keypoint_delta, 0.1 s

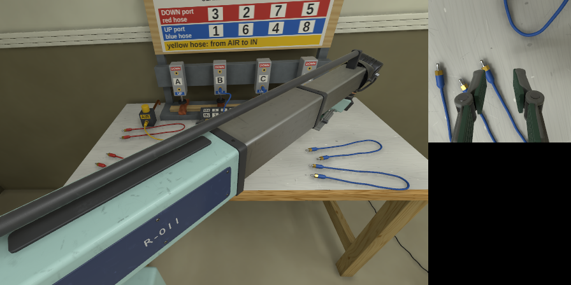R 376 445 653, -34 94 9, 25 -1 97, 32. Base. Camera 563, -3 62 78, 100 5 0

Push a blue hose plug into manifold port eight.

R534526465515500474486501477 B500500500
